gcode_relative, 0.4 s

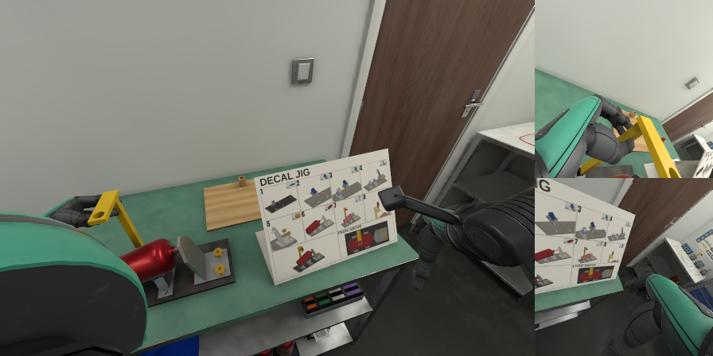R 424 -74 236, 0 0 -100, 100 0 0, 96, tips 15 -12 123, 21 106 124, 4 106 125, -13 107 122, -28 104 102. L 225 548 232, 72 -66 -22, -66 -75 7, 11, tips 15 -31 124, 24 -57 126, 6 -58 125, -10 -43 56, -22 -42 51. Base. Head 30 34. Camera 97 45 584, 69 41 -60, 50 -87 -2

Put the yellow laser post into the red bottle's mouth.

T2 G91 G1 X-2.4 Y1.8 Z-0.3 A0.0 B0.0 C0.0 S0.0
